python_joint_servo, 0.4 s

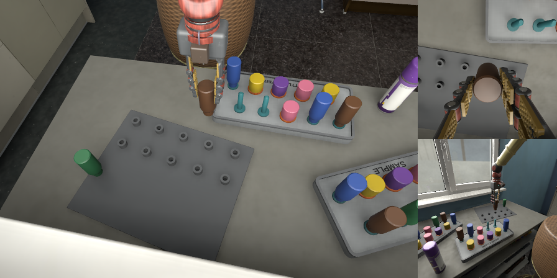R joints -24 10 33 91 -1 44 12, 542 224 212, 2 0 -100, -21 98 0, 42. Torso joints 337. Base. Camera 932 406 711, -46 -22 -86, -37 93 -4
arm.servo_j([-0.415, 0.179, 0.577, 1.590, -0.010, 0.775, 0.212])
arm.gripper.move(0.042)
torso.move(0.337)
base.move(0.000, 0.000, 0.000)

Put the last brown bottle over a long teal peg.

arm.servo_j([-0.559, 0.060, 0.619, 1.731, 0.000, 0.716, 0.317])
arm.gripper.move(0.041)
